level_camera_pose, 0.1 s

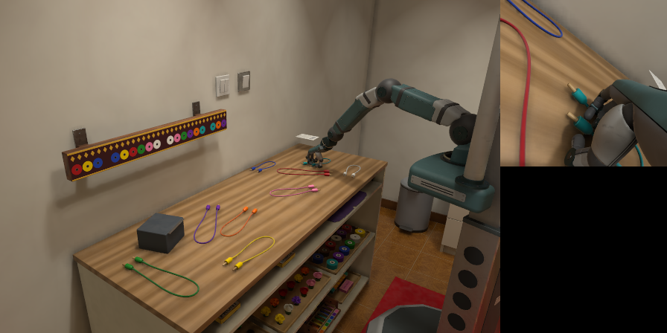R 330 709 1785, -1 100 1, -55 -1 83, 16, tips 17 25 107, 17 68 108, 6 43 74. Base. Camera 1506, 0 37 93, 100 0 0
R583677696499600501445499583016t500500500i500500500m500500500 B500500500

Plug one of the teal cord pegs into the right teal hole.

R582677696499600501445499583016m500500499
